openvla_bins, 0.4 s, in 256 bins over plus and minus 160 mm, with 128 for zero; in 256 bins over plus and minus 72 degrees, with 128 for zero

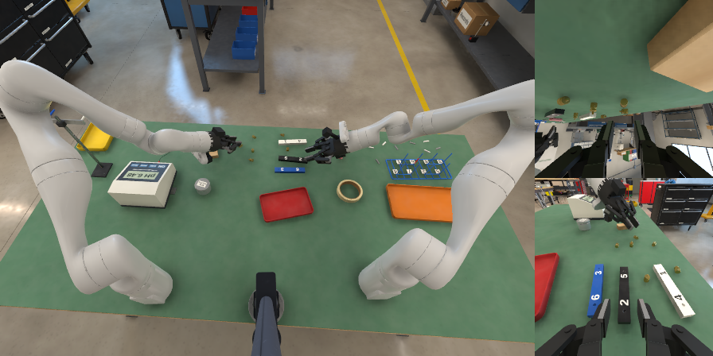R 172 -96 975, -83 22 52, 12 -83 55, 37. L -136 -150 1011, 62 -13 77, -65 -63 42, 28. Camera 814, 0 -55 -83

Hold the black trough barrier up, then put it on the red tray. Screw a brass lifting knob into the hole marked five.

127 129 131 128 128 128 109 129 129 132 128 129 129 84
